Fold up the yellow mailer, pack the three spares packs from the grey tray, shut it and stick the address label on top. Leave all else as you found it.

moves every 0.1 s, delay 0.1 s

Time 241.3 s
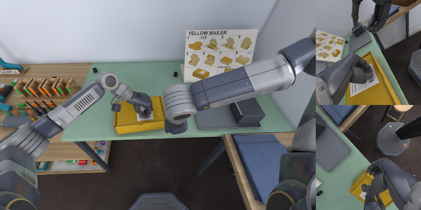C552 R520619328492557582522581446038t515520624i521573625m504574625r488574622l472576609e583537308 L488642343503600494401502486000t515456623i521446625m504451624r487449621l472447609e408601290

R517492501t500483500i500517500m500517500r500517500l500516498e525511492 L493470496t499531502i500469501m500464502r499465501l497470502e492485503
R518492501e525514491 L485472492t500536500i500467499m500464499r500465499l501466498e488488497
R517492502e524514490 L471475486t500527499l502479497e480493486
R516492502e521509488 L459478481t500515498r501490498l502488496e475496477
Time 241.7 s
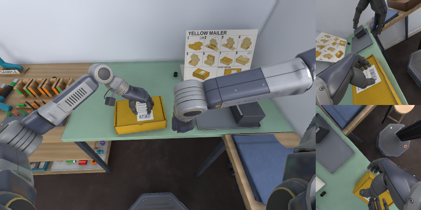C552 R526616329491557582522581446073t515503625i521591626m504592625r488592622l472593608e592540304 L484631341503600494401502486051t515484626i522417627m504418627r486417623l470418611e404596290

R516492501e520509488 L453480479l501495498e474497472
R516492501e521513488 L452480479m500499500e476496471
R517492502e520516488 L453480479e479495471
R518492502e518511487 L454480479e481495471
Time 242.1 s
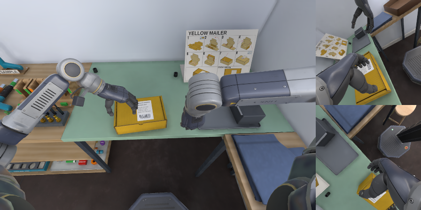C552 R534612330491557582522581446076t515501624i521592626m504592625r488593622l472594608e602545298 L465622333503600494401502486075t515499624i522408626m504408625r487407621l473409608e392595278

R517493502e517509486 L454480479e483494471
R515493501e514506486 L456482480e485493474
R509495500 L473489487
R504498500 L491496495
